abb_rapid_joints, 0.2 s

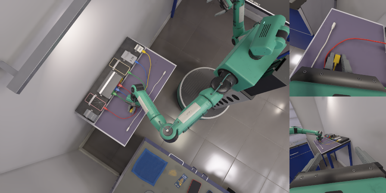R joints 6 14 26 133 -83 87 -34, 440 -225 1055, 40 92 -7, 92 -40 -2, 110. L joints 80 86 -101 103 -130 98 131, 408 696 866, -22 66 -72, 95 31 0, 24. Torso joints 602. Base. Camera 243 712 2238, 11 -12 -99, -75 -66 -1
T_ROB_R: MoveAbsJ [6.5,14.3,25.5,133.3,-83.3,87.4,-34.2], vmax, fine, tool0;
T_ROB_R: g_MoveTo 110.0;
T_ROB_L: MoveAbsJ [79.6,85.8,-101.2,103.2,-130.4,97.7,130.9], vmax, fine, tool0;
T_ROB_L: g_MoveTo 23.6;
Set_torso [602.1];
Set_base [0.0,0.0,0.0];

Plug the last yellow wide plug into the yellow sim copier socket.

T_ROB_L: MoveAbsJ [79.6,86.8,-101.0,105.1,-131.7,96.9,129.1], vmax, fine, tool0;
T_ROB_L: g_MoveTo 23.8;
